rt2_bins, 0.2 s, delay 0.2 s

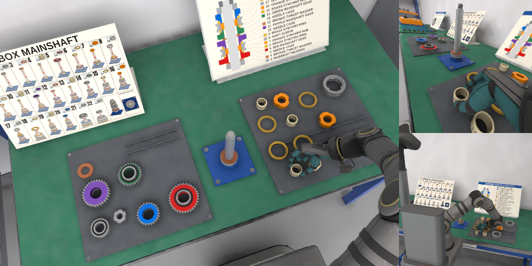R 384 -158 19, -29 50 -82, 87 50 0, 16, tips 13 19 104, 13 59 105, 5 37 57. Base. Camera 151 165 983, 41 -9 -91, -31 -95 -5

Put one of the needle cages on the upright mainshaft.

0 130 132 142 128 128 128 250 128 128 128 128 128 128 128 128 127 128 128 128
